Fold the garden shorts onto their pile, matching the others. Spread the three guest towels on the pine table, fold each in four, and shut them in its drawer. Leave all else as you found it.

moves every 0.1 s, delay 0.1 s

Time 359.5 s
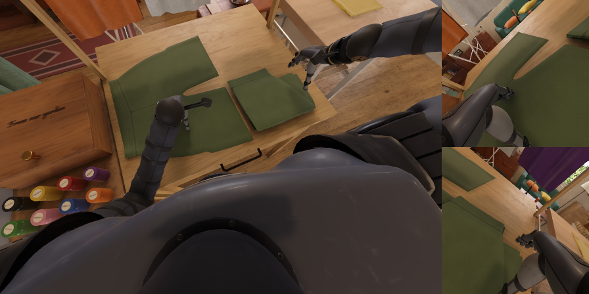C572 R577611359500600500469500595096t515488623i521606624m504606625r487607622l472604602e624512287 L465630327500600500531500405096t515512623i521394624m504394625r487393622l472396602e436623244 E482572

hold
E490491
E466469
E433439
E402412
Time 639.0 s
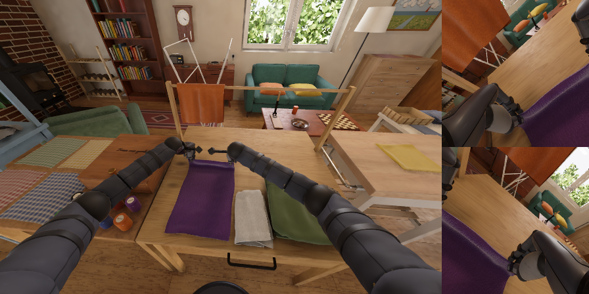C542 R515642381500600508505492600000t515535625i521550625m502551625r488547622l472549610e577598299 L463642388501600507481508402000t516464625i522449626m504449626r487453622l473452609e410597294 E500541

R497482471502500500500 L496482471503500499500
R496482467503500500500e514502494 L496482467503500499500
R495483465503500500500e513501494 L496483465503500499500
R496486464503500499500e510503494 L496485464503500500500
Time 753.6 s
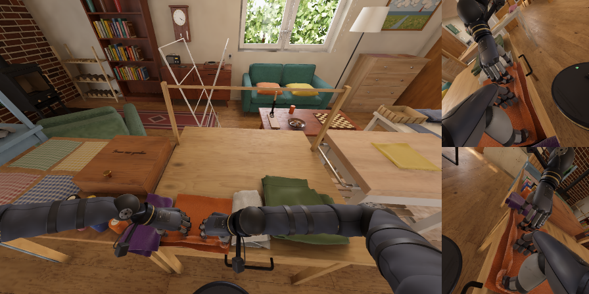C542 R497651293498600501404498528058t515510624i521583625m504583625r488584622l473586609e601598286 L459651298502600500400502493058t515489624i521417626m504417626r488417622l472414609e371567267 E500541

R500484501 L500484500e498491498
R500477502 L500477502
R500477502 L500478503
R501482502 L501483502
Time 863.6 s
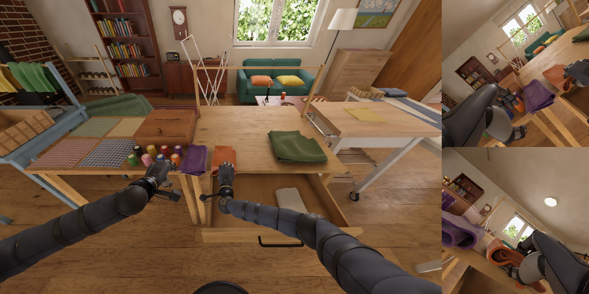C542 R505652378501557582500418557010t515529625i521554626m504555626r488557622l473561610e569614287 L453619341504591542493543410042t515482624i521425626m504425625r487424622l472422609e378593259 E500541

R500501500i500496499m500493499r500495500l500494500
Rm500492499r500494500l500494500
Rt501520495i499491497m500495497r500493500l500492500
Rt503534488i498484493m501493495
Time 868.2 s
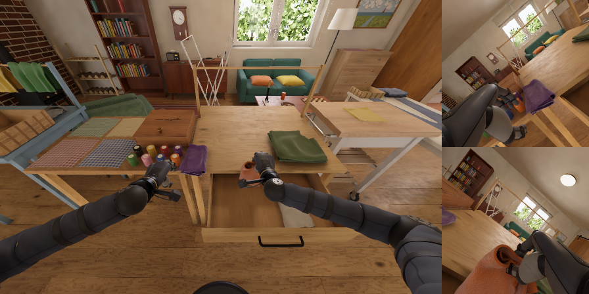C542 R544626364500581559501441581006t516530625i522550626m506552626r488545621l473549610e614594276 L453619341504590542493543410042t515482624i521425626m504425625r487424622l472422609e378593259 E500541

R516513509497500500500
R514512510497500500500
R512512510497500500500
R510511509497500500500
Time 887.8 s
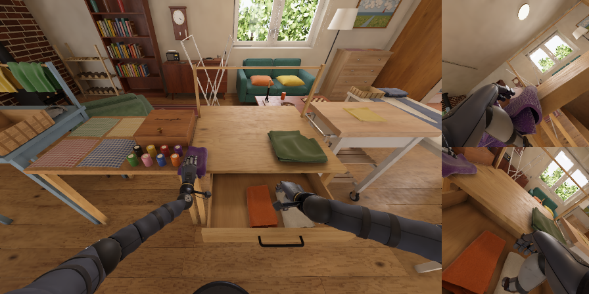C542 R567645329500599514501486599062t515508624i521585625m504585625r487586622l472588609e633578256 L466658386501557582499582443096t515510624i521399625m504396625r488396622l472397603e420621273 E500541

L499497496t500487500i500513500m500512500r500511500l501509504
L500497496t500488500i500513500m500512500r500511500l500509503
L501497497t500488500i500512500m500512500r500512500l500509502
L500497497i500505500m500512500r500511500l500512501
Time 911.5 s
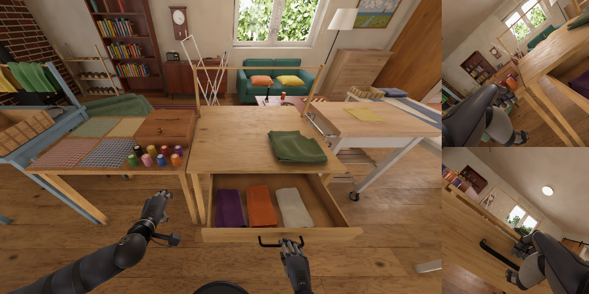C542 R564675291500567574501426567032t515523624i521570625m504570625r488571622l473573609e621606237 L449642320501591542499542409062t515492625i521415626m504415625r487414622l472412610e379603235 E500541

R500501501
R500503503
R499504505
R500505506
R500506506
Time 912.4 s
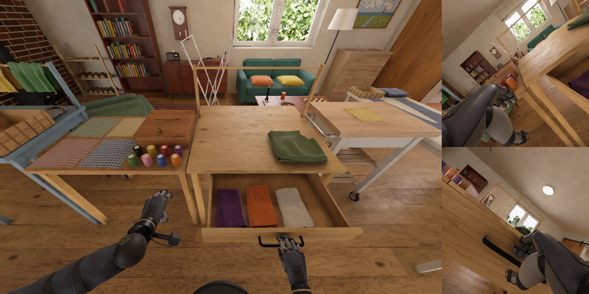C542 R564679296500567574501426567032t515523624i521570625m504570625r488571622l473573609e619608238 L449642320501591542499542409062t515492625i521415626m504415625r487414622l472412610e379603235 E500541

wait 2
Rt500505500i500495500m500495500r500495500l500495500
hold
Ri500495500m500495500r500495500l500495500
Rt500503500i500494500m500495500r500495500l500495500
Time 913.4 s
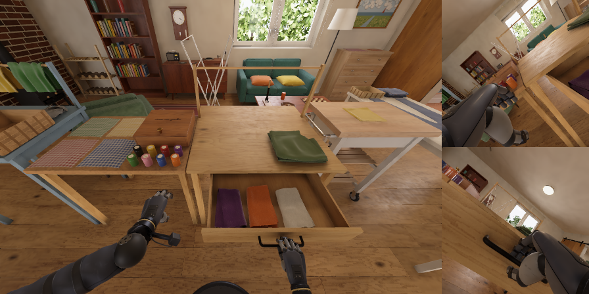C542 R564679296500567574501426567015t515530624i521559626m504560626r488561622l473562609e619608238 L449642320501591542499542409062t515492625i521415626m504415625r487414622l472412610e379603235 E500541

Rt500504500i500494500m500495500r500495500l500494500
Rt500506500i500494500m500494500r500495500l500494500
Rt500507500m500494500r500497500
Rt500506500i500498499r500500499l500499499
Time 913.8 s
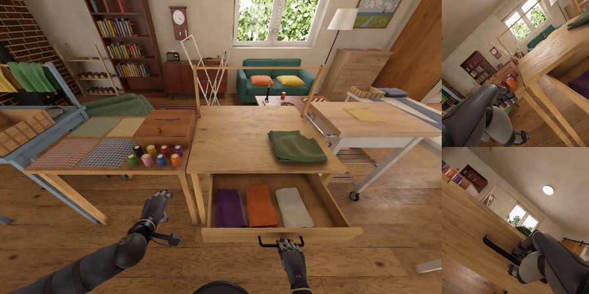C542 R564679296500567574501426567004t515535625i521554627m504554626r487555622l472555610e619608238 L449642320501591542499542409062t515492625i521415626m504415625r487414622l472412610e379603235 E500541

Rt500503500i500497499m500499500r500499499l500499499
Rt501515495i499488496m500497498r500497499l500498499
Rt503528487i498481492m500494496r501497499l500499500
Rt505537480i498476489m500491494r501495498l501499500
Rt505535481r501495498l501498500
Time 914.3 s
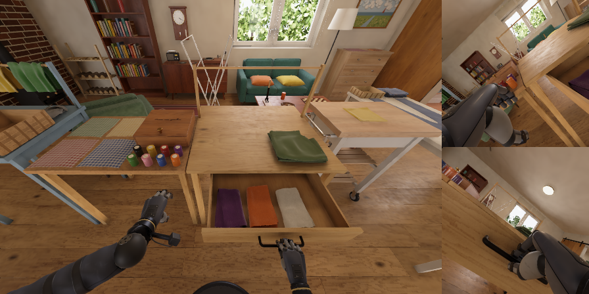C542 R564679296501567574501426567000t515539624i523552626m504550624r488554621l472555609e619608238 L449642320501591542499542409062t515492625i521415626m504415625r487414622l472412610e379603235 E500541

Ri495477489m501492496l500497499
R500499500
R500499502l501496499
R500499504
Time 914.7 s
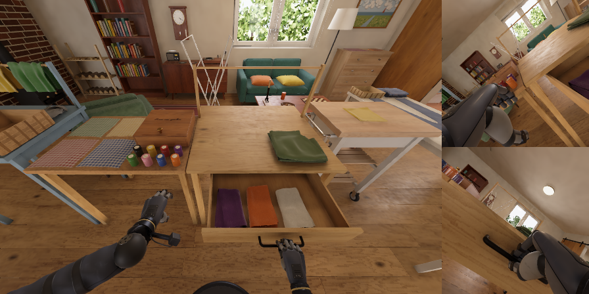C542 R564679296501567574500426567000t515539624i522551626m504548624r488553621l472554609e619608238 L449642320501591542499542409062t515492625i521415626m504415625r487414622l472412610e379603235 E500541

R500499506m500495497
R500500508
R500500511t504536481i497480490m500497498r500499500
R500499513i497481491m501496498r500499500
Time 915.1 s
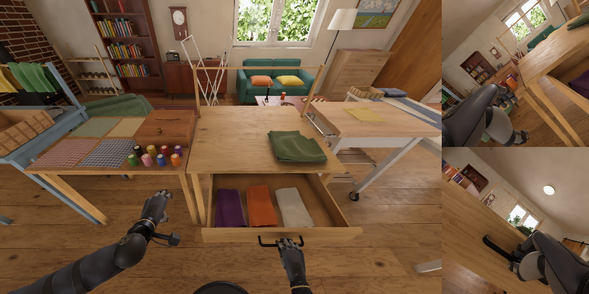C542 R564679298501567574500426567000t515539624i522548625m504545622r488550620l472554609e619608239 L449642320501591542499542409062t515492625i521415626m504415625r487414622l472412610e379603235 E500541

R500497515
R500495517t506534482r500498499
R500496520
R500496521t505534482i497481490
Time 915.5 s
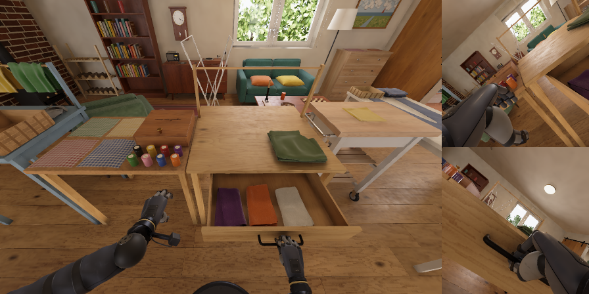C541 R563680301500568574500426568000t515540623i521547625m505545623r488549620l473552609e619609241 L449642320501591542499542409062t515492625i521415626m504415625r487414622l472412610e379603235 E500541

R500496522
R500496523
R500496523i497482491e499499512
R500496523
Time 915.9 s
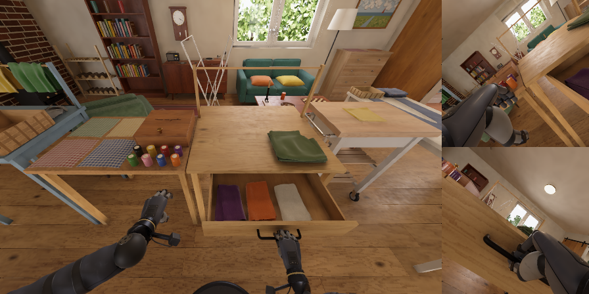C541 R563680306500568574500426568000t514540623i521547624m505546623r488549619l473552609e618609242 L449642320501591542499542409062t515492625i521415626m504415625r487414622l472412610e379603235 E500541

R500495524501501500500
R500496525
R500496526
R500495525
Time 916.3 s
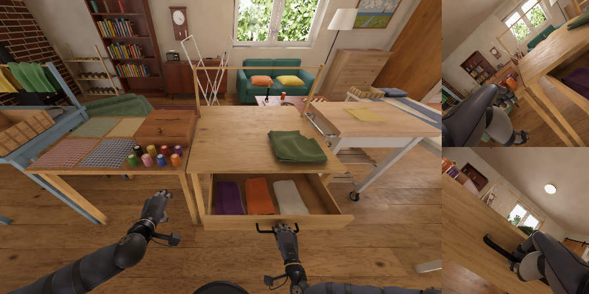C541 R564680314501567574500426567000t514540623i521547625m505546623r488549619l473552609e617609247 L449642320501591542499542409062t515492625i521415626m504415625r487414622l472412610e379603235 E500541

R500496525
R500496525
R500495525
R500495525
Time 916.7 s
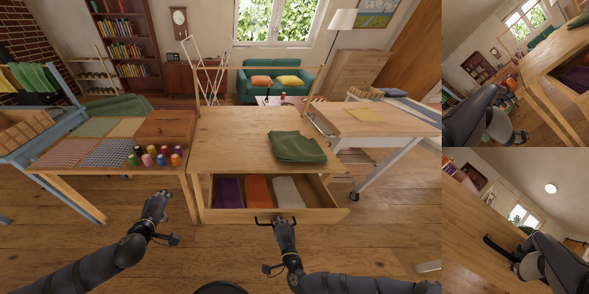C542 R564680321501567574500426567000t514540623i521547625m505546623r488549619l473552609e616609249 L449642320501591542499542409062t515492625i521415626m504415625r487414622l472412610e379603235 E500541

R500495526
R500495525
R500495524
R500495523
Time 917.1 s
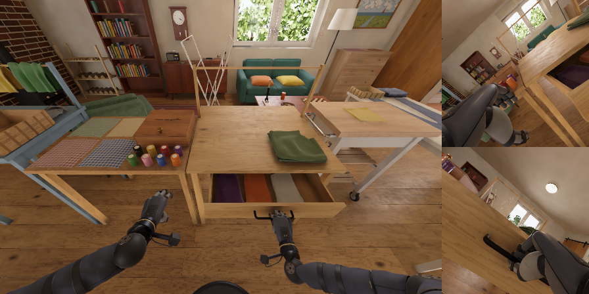C542 R564680328501567574500426567000t514540623i521547625m505546623r488549619l473552609e615610252 L449642320501591542499542409062t515492625i521415626m504415625r487414622l472412610e379603235 E500541

R501495522
R500495522e497498512
R500495521
R501495520
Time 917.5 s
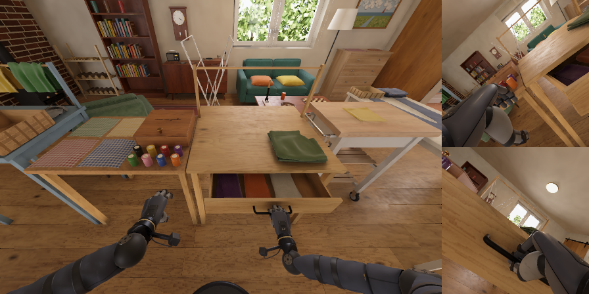C542 R564680334501567574500426567000t514540623i521547625m505546623r488549619l473552609e613610255 L449642320501591542499542409062t515492625i521415626m504415625r487414622l472412610e379603235 E500541

R501495519
R500495518
R500495517
R501495516
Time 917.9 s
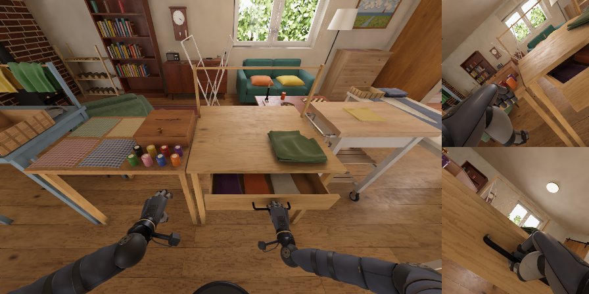C542 R564680339501567574500426567000t514540623i521547625m505546623r488549619l473552609e612610257 L449642320501591542499542409062t515492625i521415626m504415625r487414622l472412610e379603235 E500541

R501495515
R500495513
R500495511
hold
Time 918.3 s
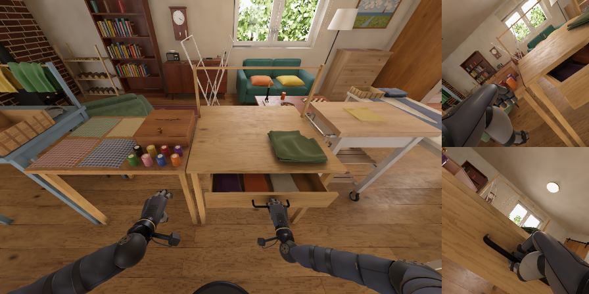C542 R564680341501567574500426567000t514540623i521547625m505546623r488549619l473552609e612610258 L449642320501591542499542409062t515492625i521415626m504415625r487414622l472412610e379603235 E500541

hold
hold
R501495510
R501495511
R501495514
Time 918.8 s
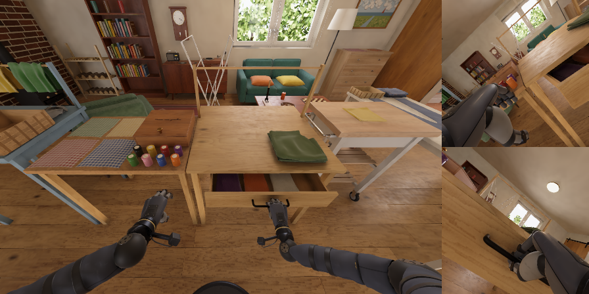C542 R564680342500567574500426567000t514540623i521547625m505546623r488549619l473552609e612610258 L449642320501591542499542409062t515492625i521415626m504415625r487414622l472412610e379603235 E500541

R501495515
R501495517
R501495518
R501495519
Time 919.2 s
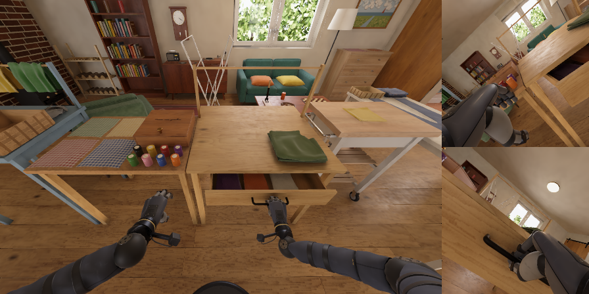C542 R564680346500567574500426567000t514540623i521547625m505546623r488549619l473552609e611611260 L449642320501591542499542409062t515492625i521415626m504415625r487414622l472412610e379603235 E500541

R500495520
R501495522
R501495523
R501495524
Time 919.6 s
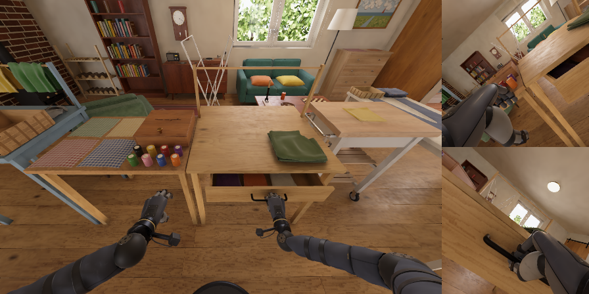C542 R564680351500567574500426567000t514540623i521547625m505546623r488549619l473552609e609611262 L449642320501591542499542409062t515492625i521415626m504415625r487414622l472412610e379603235 E500541

R501495524
R501495525
R501495525e492498515
R501495525
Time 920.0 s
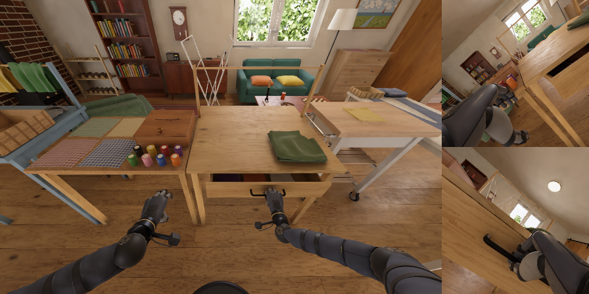C542 R564680359500567574500426567000t514540623i521547625m505546623r488549619l473552609e606612266 L449642320501591542499542409062t515492625i521415626m504415625r487414622l472412610e379603235 E500541

R501495525t506534483
R501495525
R501495524t506534482
R501495523
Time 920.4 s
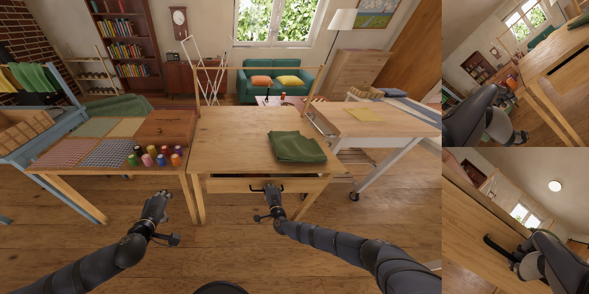C542 R564680366500567574500426567000t515540623i521547625m505545623r488549619l473552609e602612270 L449642320501591542499542409062t515492625i521415626m504415625r487414622l472412610e379603235 E500541

R501495521
R501495519
R501495518
R501495517
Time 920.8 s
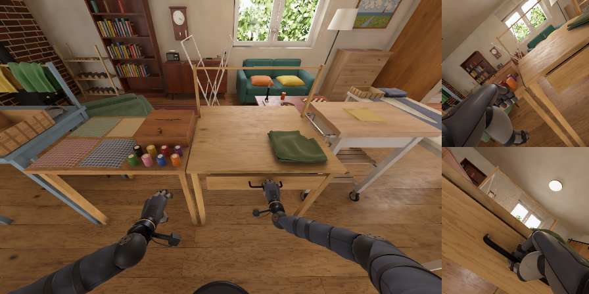C542 R564680371500567574500426567000t515540623i521547625m505545623r488549619l473552609e600612272 L449642320501591542499542409062t515492625i521415626m504415625r487414622l472412610e379603235 E500541

R501495516
R501495515
R501495514
R501495513
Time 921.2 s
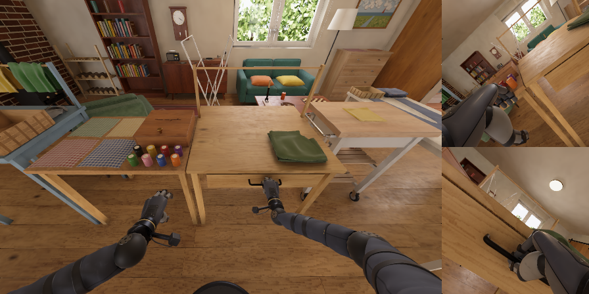C542 R564680374501567574500426567000t515540623i521547625m505545623r488549619l473552609e598612274 L449642320501591542499542409062t515492625i521415626m504415625r487414622l472412610e379603235 E500541

R501495513
R501495513
R501495512
R501495510
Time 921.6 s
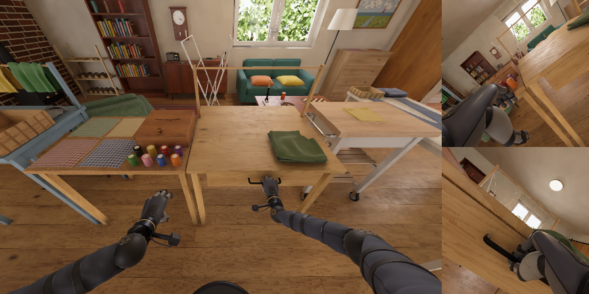C542 R564680377500567574500426567000t515540623i521547625m505545623r488549619l473552609e596612275 L449642320501591542499542409062t515492625i521415626m504415625r487414622l472412610e379603235 E500541

R501495509
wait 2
R501495509
R501495511
R501495512
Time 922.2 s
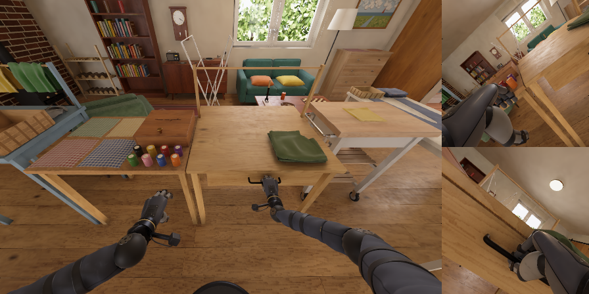C541 R564680377501567574500426567000t515540623i521547625m505545623r488549619l473552609e596612276 L449642320501591542499542409062t515492625i521415626m504415625r487414622l472412610e379603235 E500541

R501494512
hold
hold
hold
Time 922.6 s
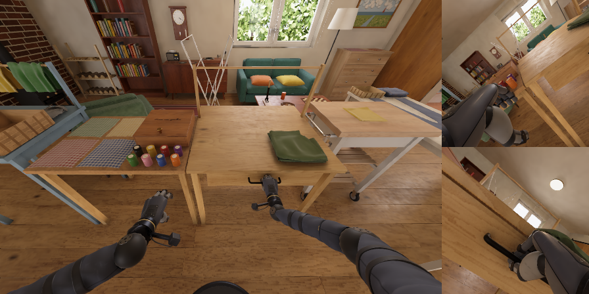C542 R564681378500567574500426567000t514540623i521546624m505545623r488549619l473551609e594613276 L449642319501591542499542409062t515492625i521415626m504415625r487414622l472412610e379603234 E500541

R500491508
R500491509
R501491510m500496498
R501491511 L499500500
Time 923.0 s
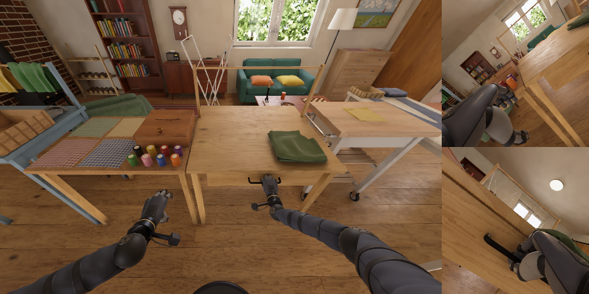C542 R564681378501567574500426567000t514540623i521546624m505545623r488549619l473551609e594613277 L449642320501591542499542409062t515492625i521415626m504415625r487414622l472412610e379603235 E500541

Rt505534482
hold
Rm500497498
R501491510
hold
R501491511
R501491512
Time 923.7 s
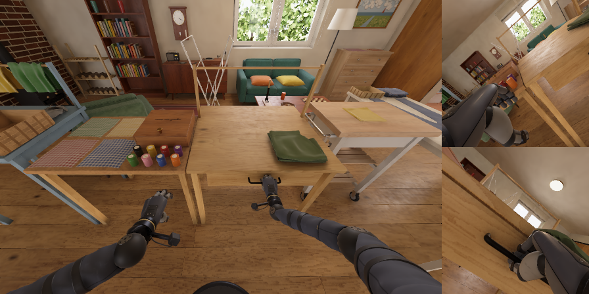C542 R564681379501567574500426567000t514540623i521546624m505544622r488549619l473551609e594613277 L449642320501591542499542409062t515492625i521415626m504415625r487414622l472412610e379603235 E500541

R501491513
R501491514
R501491514
hold
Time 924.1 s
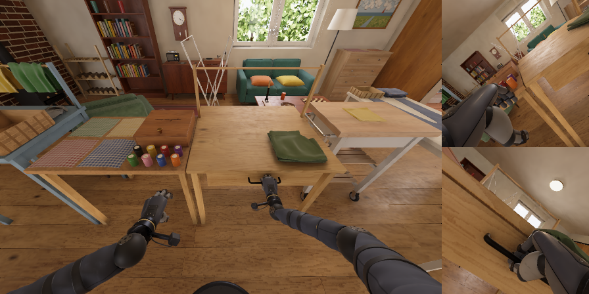C541 R564681380501567574500426567000t514540624i521546624m505543621r488548619l473551609e593613278 L449642320501591542499542409062t515492625i521415626m504415625r487414622l472412610e379603235 E500541

hold
R501494507t505531485i498487493m500501500r500502501l499502500
R501496500t503513494i500501499m499512502r499508502l499508501
R501496496t501491501i501517502m499524505r500515502l498514501
R500495494t501482501i501522501m500520503r500519501l499516501
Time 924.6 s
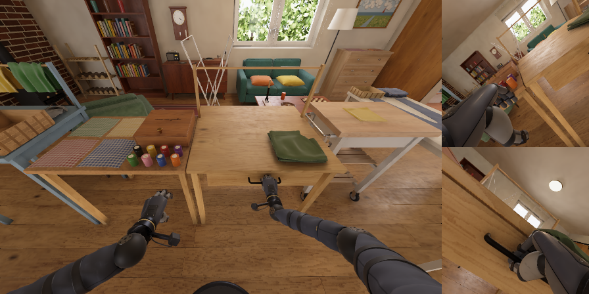C542 R564681378501566575501425566000t515542623i521550625m504547621r488553621l472556609e594613275 L449642319501591542499542409062t515492625i521415626m504415625r487414622l472412610e379603234 E500541

R500495494t500479502i500516501m500518503r499516501l500511500
R501497497t500487501i500511500m500516502r500509500l501509500
R500498499t500496500i499507500m500518502
R500497499m500517502
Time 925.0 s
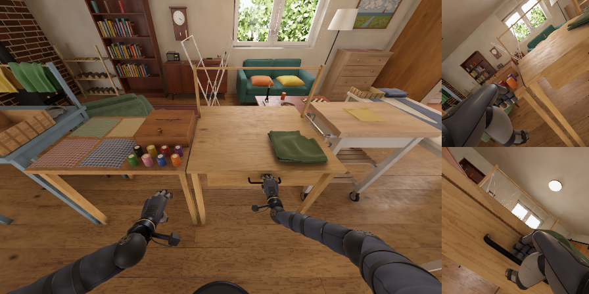C542 R564680375501567574501426567029t515522624i522568626m504564624r487571622l472571610e597613274 L449642320501591542499542409062t515492625i521415626m504415625r487414622l472412610e379603235 E500541

R501495498t500501500i499502500m500516502
R501495499i500499500e504496502
R500497500m499509501
R500497502m499505501
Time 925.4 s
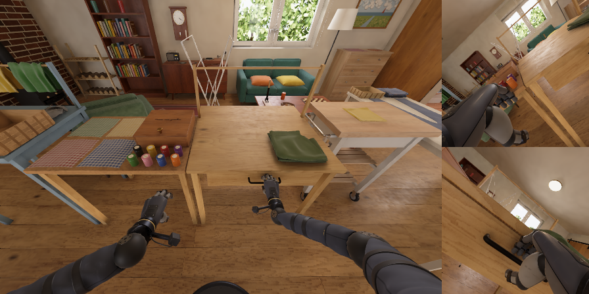C542 R564679374501567574501426567036t515523624i521571626m504576625r488571621l473573610e598612274 L449642320501591542499542409062t515492625i521415626m504415625r487414622l472412610e379603235 E500541

Rm499503501
Rm500502501
Rm500501501
Rm500500501
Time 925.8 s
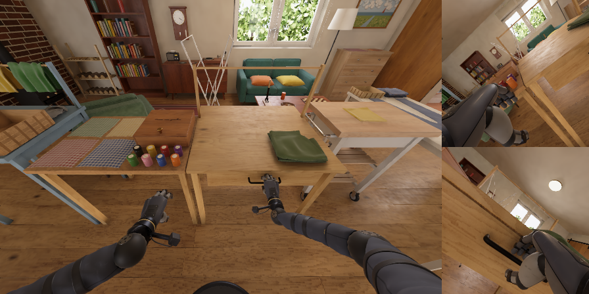C542 R564679374501567574501426567035t515523624i521570626m504575626r488571621l473573610e599612274 L449642320501591542499542409062t515492625i521415626m504415625r487414622l472412610e379603235 E500541

Rm500499500
hold
Rm500499500
Rm500499500
R500499500m500498500
R500498498m500499499
R500496496m500499499
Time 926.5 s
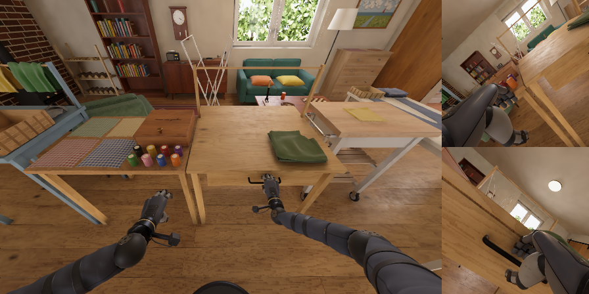C542 R564678374501567575501425567033t515523624i521570626m504572626r488571621l473573610e599611274 L449642320501591542499542409062t515492625i521415626m504415625r487414622l472412610e379603235 E500541

R500494493
R500492491m500499500
R500492490
R501492491
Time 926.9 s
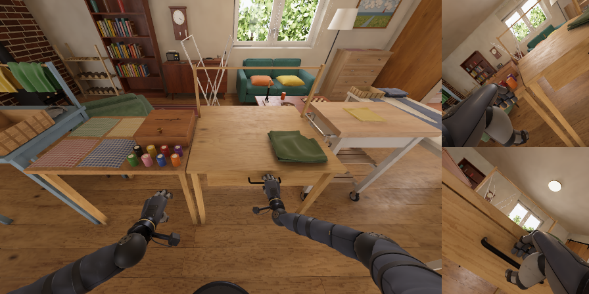C542 R564676371501567574501426567033t515523624i521570626m504571625r488571621l473573610e603610271 L449642320501591542499542409062t515492625i521415626m504415625r487414622l472412610e379603235 E500541

R500492491
R500492491
R500493492
R500495494
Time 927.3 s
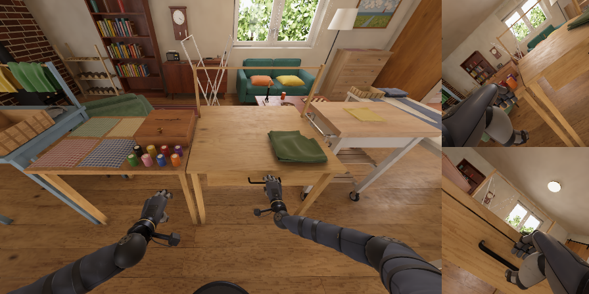C542 R564673367501567574501426567032t515523624i521570626m504570625r488571621l473573610e606609269 L449642320501591542499542409062t515492625i521415626m504415625r487414622l472412610e379603235 E500541

hold
R500499500
hold
hold
R501495495499500500500t500496500i500504500m500504500r500504500l500504500
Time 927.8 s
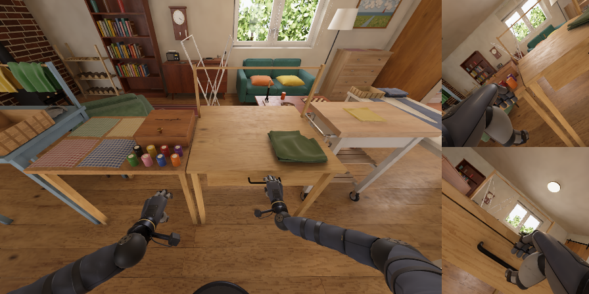C542 R564671365501567574501426567032t515523624i521570626m504570625r488571621l473573610e608608268 L449642320501591542499542409062t515492625i521415626m504415625r487414622l472412610e379603235 E500541

R502490489497500500500t500488500i500513500m500513500r500513500l500512500
R502485482496500500500t500486500i500514500m500514500r500513500l500512500
R503481478495500500500r500510500
R503480476494500500500l500505499e523481489
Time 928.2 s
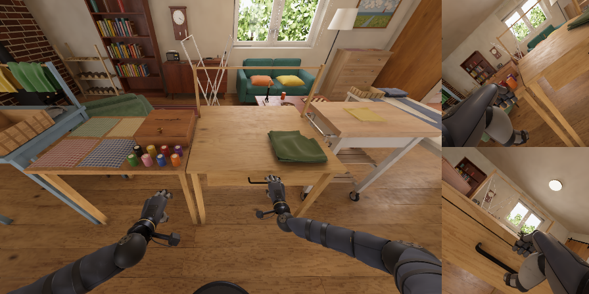C542 R565666359501570571501429570056t515512624i521583626m504583625r488583621l473585610e615603263 L449642320501591542499542409062t515492625i521415626m504415625r487414622l472412610e379603235 E500541

R503481475494500500500r500502500e521480490
R504482476494500500500i500501500
R504482476494499500500
R504482475494499500500
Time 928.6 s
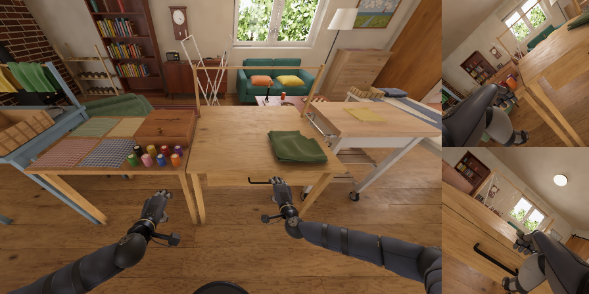C542 R566658348501577564501436577062t515508624i521585626m504585625r488586621l473588609e624595258 L449642320501591542499542409062t515492625i521415626m504415625r487414622l472412610e379603235 E500541

R504483474494500500500
R505484474493500500500
R505485474493500500500
R505485474493500500500
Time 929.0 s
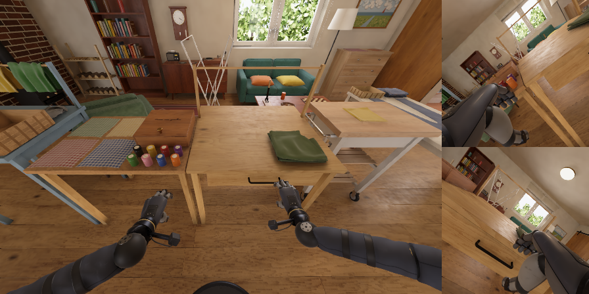C542 R568651337501583556501444583062t515508624i521585626m504585625r488586621l473588609e631586252 L449642320501591542499542409062t515492625i521415626m504415625r487414622l472412610e379603235 E500541

R505485474493500500500
R506486474493500500500
R506487474493500500500
R505490479494500500500
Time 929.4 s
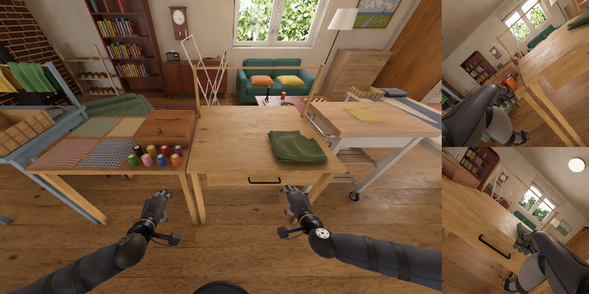C542 R571645324501588547501453588062t515508624i521585626m504585625r488586621l473588609e636577246 L449642320501591542499542409062t515492625i521415626m504415625r487414622l472412610e379603235 E500541

R503493485496500500500
R501496492
R501499497499500500500
hold
